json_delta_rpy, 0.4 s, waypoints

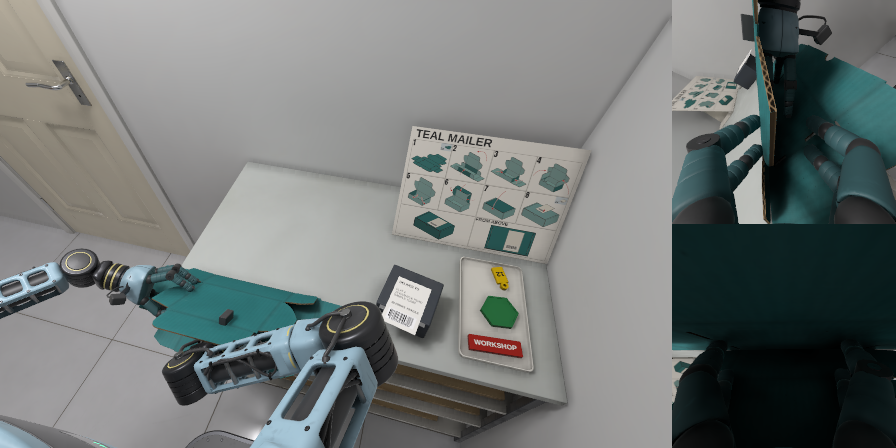R 421 -32 828, 83 -1 -56, 1 100 0, 112, tips 19 -67 131, 19 67 130, -19 67 131, -19 -66 131. L 407 116 849, 12 -92 -37, -64 21 -74, 46, tips 18 31 131, 19 -31 131, -19 -31 131, -19 31 131. Base. Camera 148 -316 1548, 61 17 -78, 25 -97 -1

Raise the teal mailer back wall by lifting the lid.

{"right": {"position": {"x": 2.6, "y": -1.1, "z": -7.4}, "rotation": {"roll": -0.6, "pitch": 1.7, "yaw": -0.5}, "grip": 0.91, "thumb": {"thumb_x": 3.0, "thumb_y": 13.1, "thumb_z": 4.0}, "index": {"index_x": 0.0, "index_y": -19.3, "index_z": 6.0}, "middle": {"middle_x": 0.0, "middle_y": -0.1, "middle_z": 0.1}, "ring": {"ring_x": 0.0, "ring_y": 0.1, "ring_z": 0.1}}, "left": {"position": {"x": 19.0, "y": -2.8, "z": 24.0}, "rotation": {"roll": -0.5, "pitch": 16.3, "yaw": 5.3}, "grip": 0.36, "thumb": {"thumb_x": 0.0, "thumb_y": 0.2, "thumb_z": 0.0}, "index": {"index_x": 0.0, "index_y": 6.1, "index_z": -1.0}, "middle": {"middle_x": 0.0, "middle_y": 4.0, "middle_z": -1.0}, "ring": {"ring_x": 0.0, "ring_y": 1.1, "ring_z": 0.3}}, "base": {"forward": 0.1, "left": 0.0, "turn_left": 0.0}}
